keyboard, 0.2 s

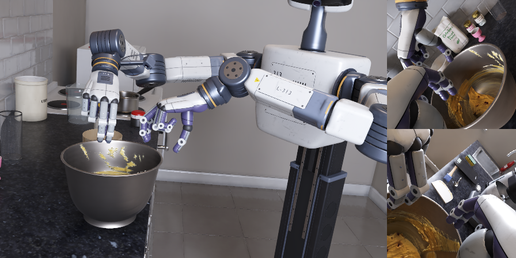R -170 293 889, -6 99 -13, 20 -12 -97, 57, tips 15 11 125, 24 82 125, 6 83 125, -10 40 66, -21 39 59. L -40 303 898, -26 96 -11, 97 25 -7, 56, tips 15 -12 124, 24 -82 125, 6 -83 125, -10 -40 66, -21 -39 59. Camera 506, 3 28 96, 99 -10 0

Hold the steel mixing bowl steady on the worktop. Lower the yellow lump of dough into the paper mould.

R> f6 s1 L> a1 f17 s1 x10 index 0 1 0 middle 0 1 0
